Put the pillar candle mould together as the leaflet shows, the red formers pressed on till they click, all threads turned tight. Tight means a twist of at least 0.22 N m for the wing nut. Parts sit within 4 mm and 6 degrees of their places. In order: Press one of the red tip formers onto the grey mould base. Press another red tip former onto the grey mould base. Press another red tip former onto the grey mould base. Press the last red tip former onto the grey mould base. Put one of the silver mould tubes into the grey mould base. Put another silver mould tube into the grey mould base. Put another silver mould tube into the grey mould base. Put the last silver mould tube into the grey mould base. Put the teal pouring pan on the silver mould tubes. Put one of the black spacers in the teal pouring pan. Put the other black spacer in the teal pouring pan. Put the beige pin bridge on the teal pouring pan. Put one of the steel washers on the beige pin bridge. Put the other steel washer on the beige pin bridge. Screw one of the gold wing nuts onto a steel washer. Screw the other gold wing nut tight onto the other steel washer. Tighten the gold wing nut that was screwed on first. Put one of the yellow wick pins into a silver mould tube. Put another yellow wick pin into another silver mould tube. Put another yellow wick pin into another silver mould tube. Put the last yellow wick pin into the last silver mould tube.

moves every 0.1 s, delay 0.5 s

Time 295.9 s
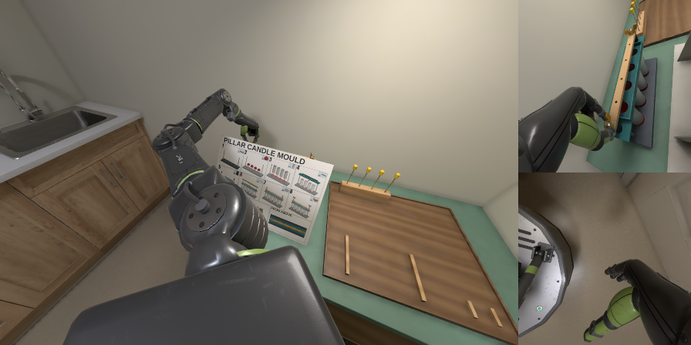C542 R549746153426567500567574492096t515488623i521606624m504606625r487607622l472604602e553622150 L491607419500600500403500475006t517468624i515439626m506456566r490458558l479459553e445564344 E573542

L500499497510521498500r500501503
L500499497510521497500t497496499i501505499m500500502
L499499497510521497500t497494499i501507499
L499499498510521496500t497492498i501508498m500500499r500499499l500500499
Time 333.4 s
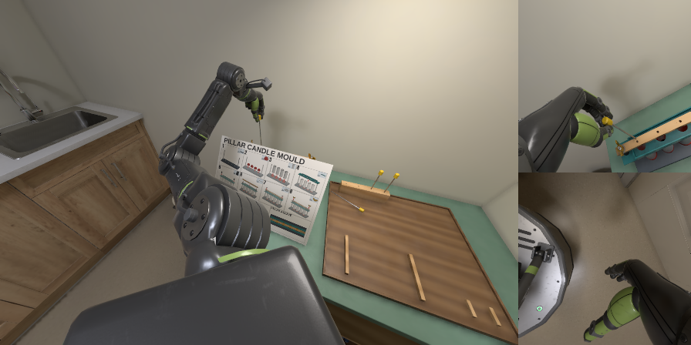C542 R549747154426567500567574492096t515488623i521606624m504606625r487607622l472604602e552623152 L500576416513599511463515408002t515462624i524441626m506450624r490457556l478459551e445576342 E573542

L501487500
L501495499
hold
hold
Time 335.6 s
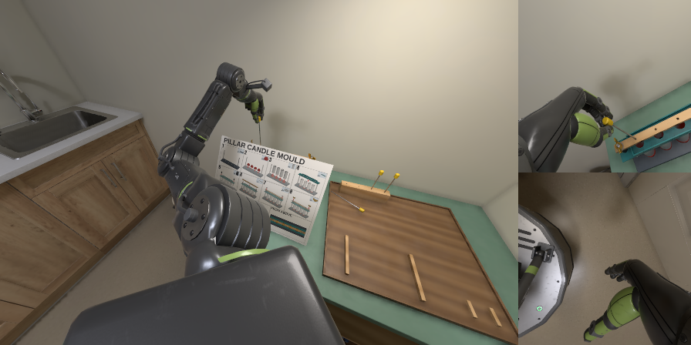C542 R549747153426567500567574492096t515488623i521606624m504606625r487607622l472604602e552623151 L500577414512599511463514408002t515463624i524441626m506450625r490457556l478459551e444577341 E573542

L503530499e495513491
L503536500e495516489
L504540500e495515488
L504539500e496513489
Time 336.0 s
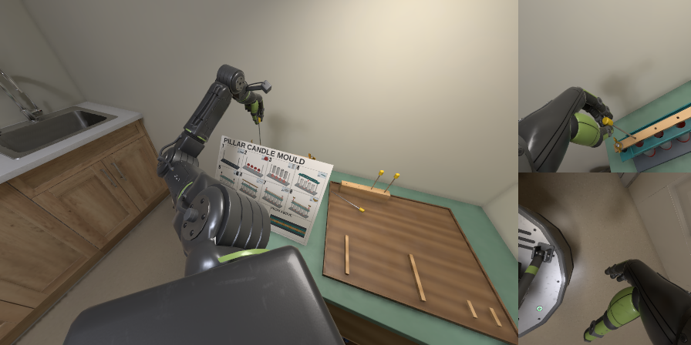C542 R549747153426567500567574492096t515488623i521606624m504606625r487607622l472604602e552623151 L500577415512599511463514408002t515463624i524441626m506450625r490457556l478459551e444577341 E573542

L504533500e497510491
L503525500e498508494
L502518500t502489496i498512496e499506496
L501513499e500505497
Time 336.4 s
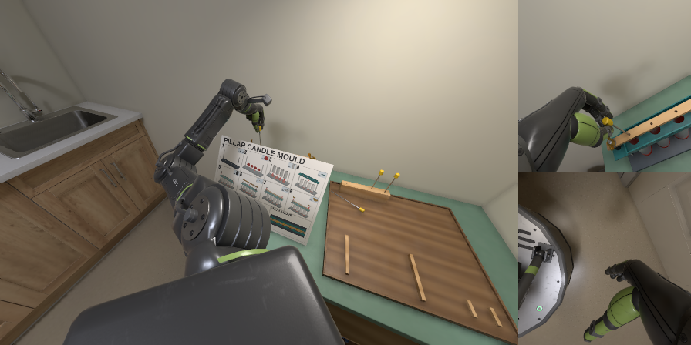C542 R549746153426567500567574492096t515488623i521606624m504606625r487607622l472604602e553622151 L501589415512599511463514408002t515463624i524441626m506450625r490457556l478459551e442581337 E573542

L501509500
L501507500
hold
hold
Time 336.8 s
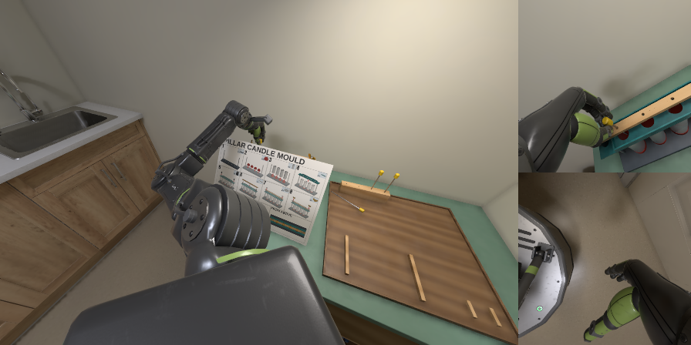C542 R549747153426567500567574492096t515488623i521606624m504606625r487607622l472604602e552623151 L502604415512599511463514408002t515463624i524441626m506450625r490457556l478459551e441586333 E573542

hold
L501502499t502494498i499506498
L501499498t500499500i500499500m500500501
Lt500502500i500498500m500498500
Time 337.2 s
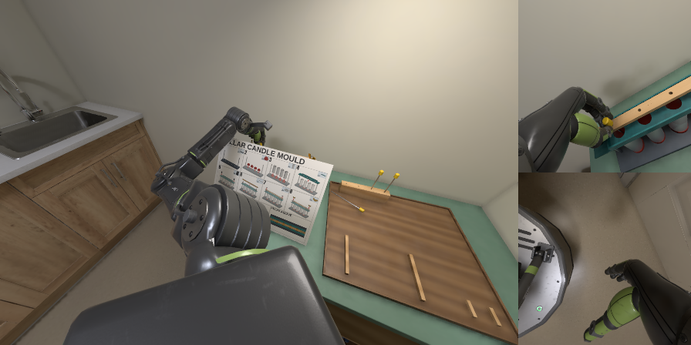C542 R549747154426567500567574492096t515488623i521606624m504606625r487607622l472604602e553623151 L502608415512599511463515408002t514463624i524442626m506450624r490457556l478459551e441588332 E573542

L501498499t500504500i499496500m500495500
L501493499t500511500i500491500m500486500r500501502l500501501
L501485499t501514500i499489499m500481500r500503503l500502505
L501479498t501508500i500494499m500486500r500502506
L501477499i500499500m500494501r500501504
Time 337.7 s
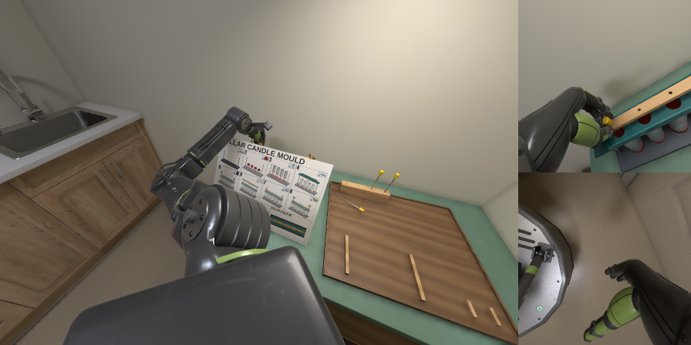C542 R549747153426567500567574492096t515488623i521606624m504606625r487607622l472604602e553623151 L502608415512599511463515408004t514463624i525440626m506450625r490457556l478459551e440587332 E573542

L501484499i500501500l501500502e503497505
Lr500500502
Ll500500502
Lr500500502l500500502
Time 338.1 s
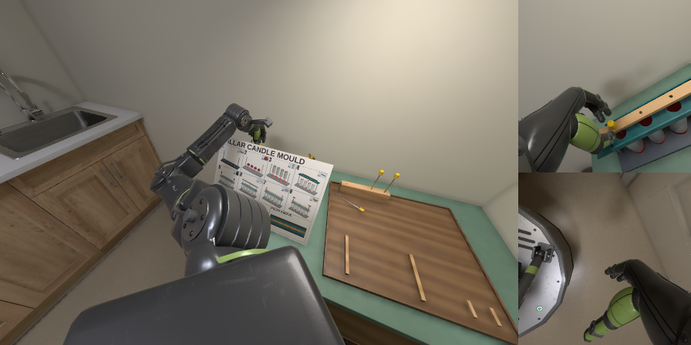C542 R549747153426567500567574492096t515488623i521606624m504606625r487607622l472604602e552623151 L502604415512599511463515408028t514475624i524430625m506434624r490459558l478460554e440586333 E573542

Lr500500502
Lr500500502l500500502
L509498496t500502500i500498500m500497500r500500502
L522497492
